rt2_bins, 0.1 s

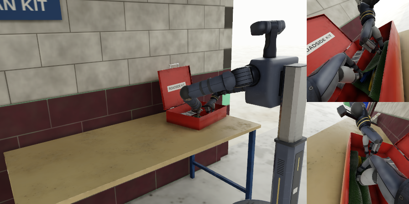R 570 -83 57, -27 14 -95, 17 98 10, 0, tips 15 39 125, 16 53 126, 7 45 63, -10 43 56, -22 42 51. L 615 18 67, 29 -29 -91, -69 59 -41, 0, tips 15 -40 125, 16 -53 126, 7 -45 63, -10 -42 56, -22 -42 51. Base. Camera -775 1375 697, 80 -54 -25, -56 -82 -4

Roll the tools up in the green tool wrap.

0 128 128 128 128 128 128 255 128 128 128 128 128 128 128 128 128 128 128 128 128 128 128 125 129 130 131 131 123 255 128 128 128 128 128 128 128 128 128 128 128 128 128 128 128 128 128 128
